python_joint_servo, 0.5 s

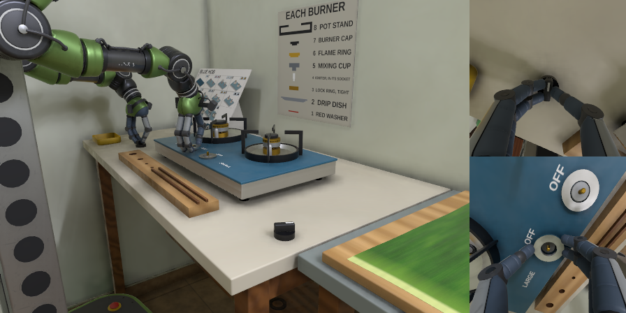R joints 0 -32 117 18 -48 151, 315 -194 896, 0 0 -100, -93 -37 0, 41, tips 0 -29 145, 12 28 147, -12 29 147. L joints 8 -19 101 40 -76 94, 352 189 849, 0 0 -100, 33 -94 0, 7, tips 0 12 145, 12 -11 146, -12 -12 146. Torso joints 782. Base. Camera -264 -991 1131, 65 71 -27, 73 -69 -3
right.servo_j([-0.005, -0.565, 2.048, 0.321, -0.846, 2.631])
right.gripper.move(0.041)
right.move_thumb(0.000, -0.029, 0.145)
right.move_index(0.012, 0.028, 0.147)
right.move_middle(-0.012, 0.029, 0.147)
left.servo_j([0.137, -0.324, 1.757, 0.703, -1.335, 1.637])
left.gripper.move(0.007)
left.move_thumb(0.000, 0.012, 0.145)
left.move_index(0.012, -0.011, 0.146)
left.move_middle(-0.012, -0.012, 0.146)
torso.move(0.782)
base.move(0.000, 0.000, 0.000)

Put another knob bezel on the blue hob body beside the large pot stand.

right.servo_j([-0.009, -0.563, 2.045, 0.318, -0.843, 2.636])
right.gripper.move(0.026)
right.move_thumb(0.000, -0.024, 0.144)
right.move_index(0.012, 0.024, 0.145)
right.move_middle(-0.012, 0.024, 0.145)
left.servo_j([0.137, -0.324, 1.759, 0.703, -1.337, 1.638])
left.gripper.move(0.000)
left.move_thumb(0.000, -0.001, 0.139)
left.move_index(0.012, 0.001, 0.141)
left.move_middle(-0.012, -0.001, 0.142)
